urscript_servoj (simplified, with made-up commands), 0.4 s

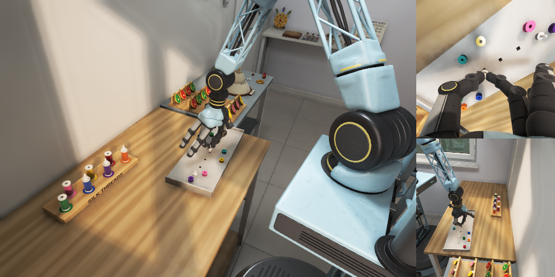R joints 30 37 18 127 -22 18 -61, 557 -105 64, 3 7 -100, 38 92 7, 0, tips 0 -14 175, 30 110 169, 0 10 177, -30 111 168. Torso joints 545. Camera 94 637 713, 44 -69 -58, -81 -58 6
servoj([0.5176, 0.6434, 0.3149, 2.2201, -0.3881, 0.3097, -1.0722])
rq_move(255)
set_thumb([0.000, -0.014, 0.175])
set_index([0.030, 0.110, 0.169])
set_middle([0.000, 0.010, 0.177])
set_ring([-0.030, 0.111, 0.168])
set_torso([0.545])

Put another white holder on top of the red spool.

servoj([0.5494, 0.5392, 0.4285, 2.1774, -0.3107, 0.4699, -1.0879])
set_thumb([0.000, -0.005, 0.172])
set_index([0.030, 0.107, 0.170])
set_middle([0.000, -0.003, 0.171])
set_ring([-0.030, 0.098, 0.176])
